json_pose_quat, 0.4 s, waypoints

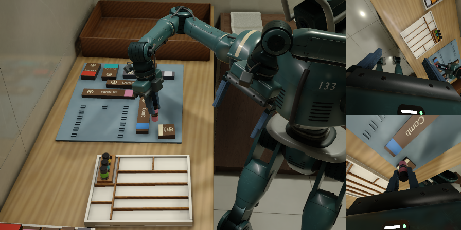R 267 -428 106, -3 20 -98, -99 -14 0, 23. L 419 -47 349, 24 -21 -95, -18 -97 17, 110. Base. Camera 1110 297 956, -62 -48 -62, -61 80 0
{"right": {"position": [0.267, -0.428, 0.106], "rotation": [0.066, -0.749, 0.654, 0.079], "gripper": 0.023}, "left": {"position": [0.419, -0.047, 0.349], "rotation": [0.098, 0.983, -0.081, 0.131], "gripper": 0.110}, "base": [0.000, 0.000, 0.000]}

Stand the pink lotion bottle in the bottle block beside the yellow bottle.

{"right": {"position": [0.390, -0.437, 0.105], "rotation": [0.079, -0.578, 0.810, 0.055], "gripper": 0.020}, "left": {"position": [0.420, -0.047, 0.349]}}
